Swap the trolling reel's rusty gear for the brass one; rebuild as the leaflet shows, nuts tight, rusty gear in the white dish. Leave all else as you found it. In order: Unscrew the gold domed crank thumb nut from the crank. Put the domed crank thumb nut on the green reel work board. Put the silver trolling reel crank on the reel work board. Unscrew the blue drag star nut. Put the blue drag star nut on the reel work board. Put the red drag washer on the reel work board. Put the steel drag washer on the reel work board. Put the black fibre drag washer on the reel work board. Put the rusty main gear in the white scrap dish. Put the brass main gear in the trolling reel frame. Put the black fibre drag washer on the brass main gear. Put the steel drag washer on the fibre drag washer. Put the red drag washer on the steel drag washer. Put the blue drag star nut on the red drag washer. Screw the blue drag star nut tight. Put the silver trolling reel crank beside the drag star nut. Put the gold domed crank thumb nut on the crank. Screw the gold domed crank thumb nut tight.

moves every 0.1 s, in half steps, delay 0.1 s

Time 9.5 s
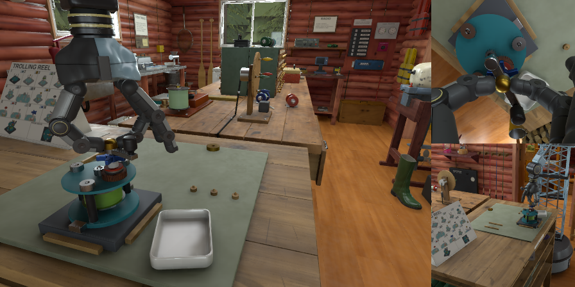C521 R454542353501600500587499549015t500479657i530596676m500518659r470596676e516394295

R502498502500462502500e500468546
R500496502498422502500e502450575
R500496502498404502500
R498496502500402500500
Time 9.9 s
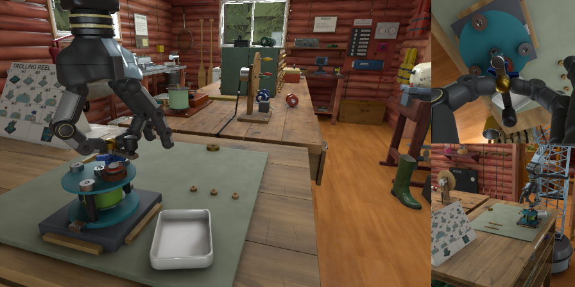C521 R454543353500600500564500577015t500479657i530594676m500517659r470594676e516389303

R498496500500402500500
R498496502498402500500
R498496502498400500500
R498496500498398500500
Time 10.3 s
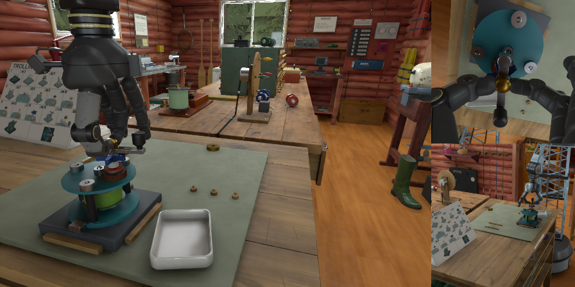C521 R454543353500600500497500600015t500479657i530594676m500517659r470594677e517385312

R498496500498398500500
R498496500498396500500
R498496502498396500500
R498496500498394500500
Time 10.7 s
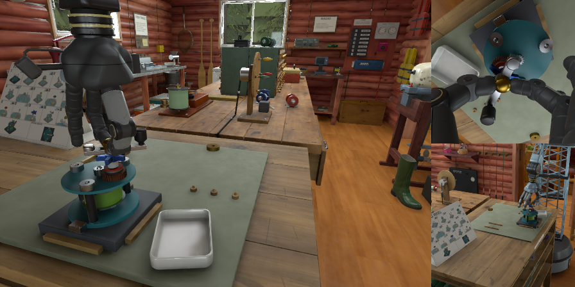C521 R454543353500600500428500570015t500479657i530594676m500517659r470594677e518382322

R498496500500394500500
R500496500500394500500
R500496500500396500500
R498496500498396498500
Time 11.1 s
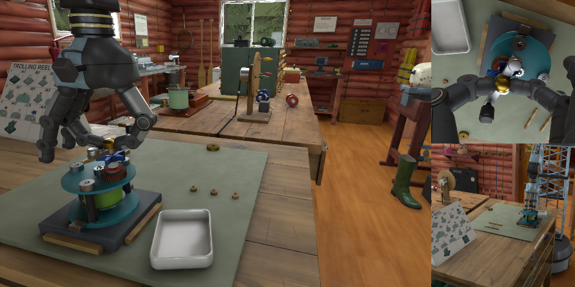C521 R454543353499600501400499499015t500479657i530594677m500517659r470594677e520380333

R500496500500394498500
R500496500500394500500
R500496500500394500500
R500496502500394498500
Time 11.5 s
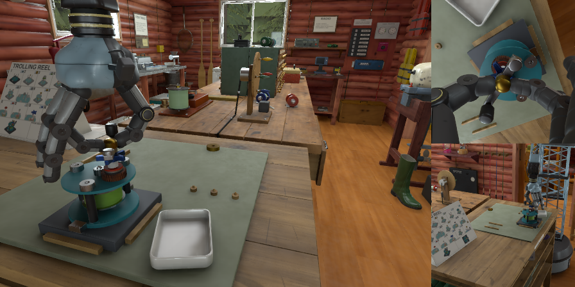C521 R454542353499600500430500428015t500479657i530594677m500517659r470594677e522380343

R500496502500396498500
R500496502500396498500
R502496502500396500500
R502496502500398500500
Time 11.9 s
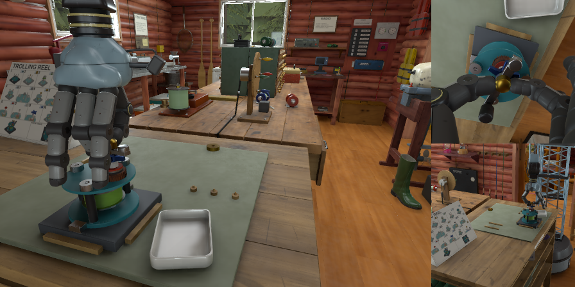C521 R454542352500600500501500400015t500479657i530594677m500518659r470594677e525382354

R501496504500398500500
R501496504500400498500
R499496504500400500500t500511494m500482491
R499496504500402500500t500502499m500495499
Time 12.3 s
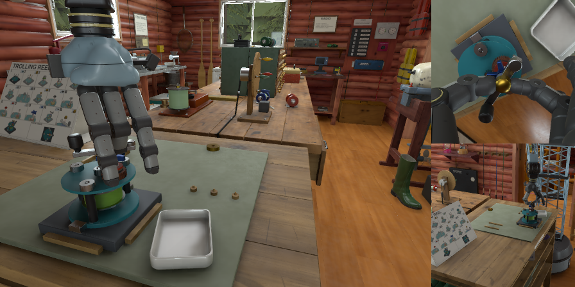C521 R454542352500600500562500422015t500480657i530594677m500518659r470594677e528385363

R501496504500410500500t500499500m500499500
R501498504500444500500m500499499
R502500502500480500500t500499499m500499498
R502500500t500499499m500499498
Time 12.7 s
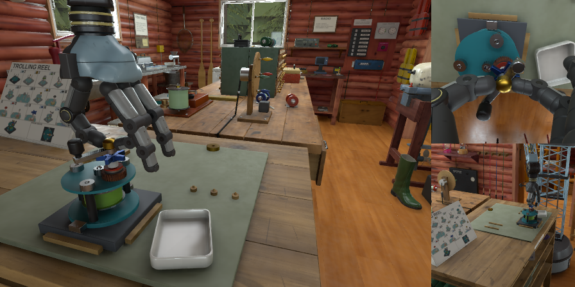C521 R454542353500600500596500472019t500478658i530594677m500521661r470594677e530388370

Rt500496500m500501499
Rt500495500m500502499
Rt500497500m500502498
R502500500500508500500t500498500
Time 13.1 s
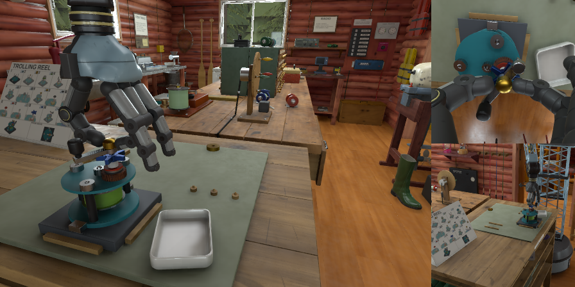C521 R454542353500600500596500472024t500475657i530594677m500523659r470594677e531388370

R500500498500540500500i500507497m500501500r500507497
R500500498500576500500i500517491r500517491
R500500498500594500500i500517491m500501502r500517491
R502500498500600500500t500500501i500516490r500516490
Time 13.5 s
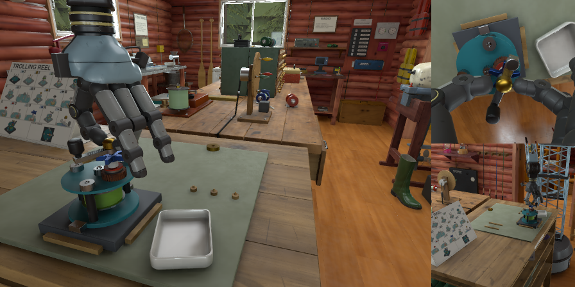C521 R454542353500600500579500439027t500474657i530605671m500524659r470605671e529386367

R500500498500600500500i500514490r500514490
R500500498500600500500i500510492r500510492
R500500500500602500500i500508493r500508493
R500500498500604500500
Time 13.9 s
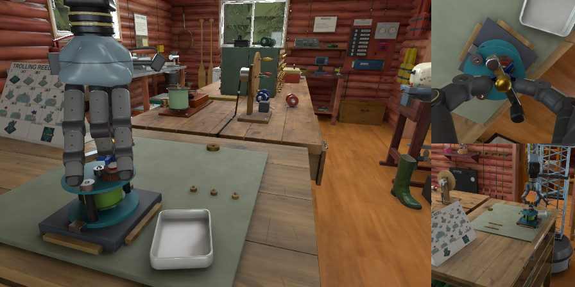C521 R454542353500600500517500401027t500474658i530621661m500525660r470621661e526383358

R500500498500604500500
R500500500500604500500
R500500500500604500500e486492443
R500498500500604500500
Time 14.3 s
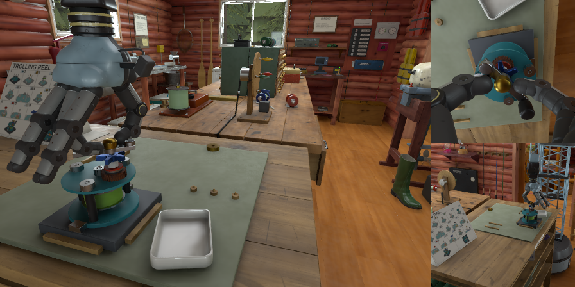C521 R454542353500600500443500418028t500474658i530624657m500525660r470624657e523381349

R500498498500604500500
R500500500502606500500
R502500500502606500500
R500500498500604500500
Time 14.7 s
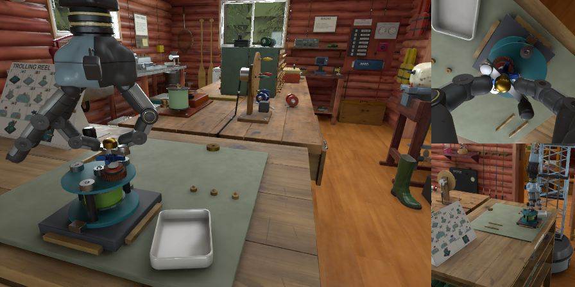C521 R454542353500600500402500483028t500474658i530624657m500525660r470624657e521380337

R500500498500604500500
R502500500500604500500
R502500498500604500500
R502500498502604500500
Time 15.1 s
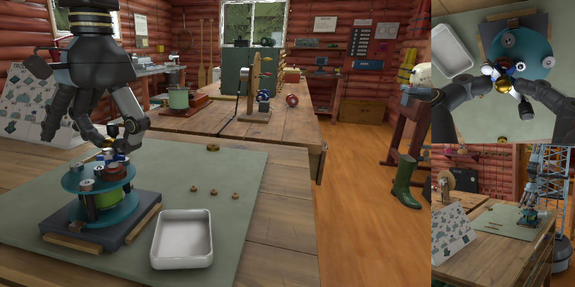C521 R454542353500600500418500557028t500474658i530624657m500525660r470624657e519380328

R502502500502604500500
R502502500500604500500
R502502500500604500500
R500500498502602500500
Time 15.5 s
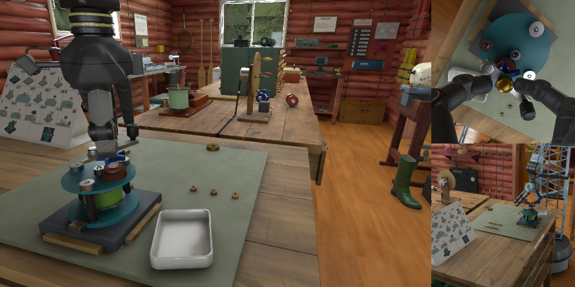C521 R454542353500600499481501598028t500474658i530624657m500525660r470624657e517383318

R500498498502600500500
R502500498500596500500
R502502500500596500500t500503500m500497500
R502502500500596500500t500505500m500499500
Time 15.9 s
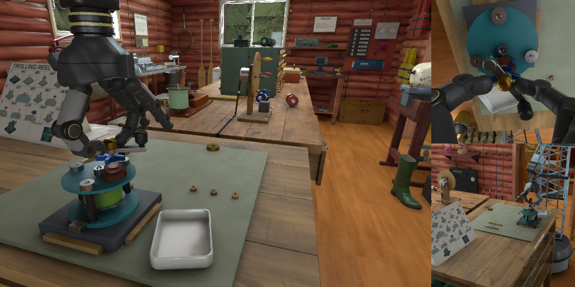C521 R454542352500600500552500585027t500474658i530624657m500525660r470624657e517386309

R500500498502586500500e499526447
R503500496502550500500t500504500m500501500
R500500498500518500500t500498500m500499500
R499498504500502500500t500500499i500499501m500495498r500499501
